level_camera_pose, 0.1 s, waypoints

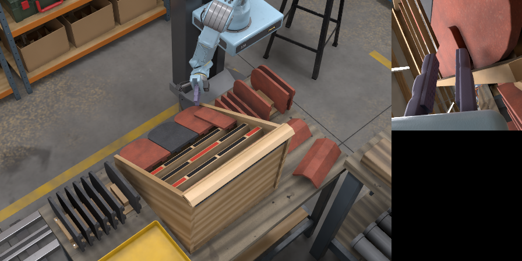R 33 1624 1330, -8 17 -98, 21 97 15, 21. Base. Camera 1723, 1 81 59, 100 -2 0
R508906583492517402521597515021 B500500500

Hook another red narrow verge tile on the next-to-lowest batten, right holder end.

R512904585498537407543584533021 B500499500
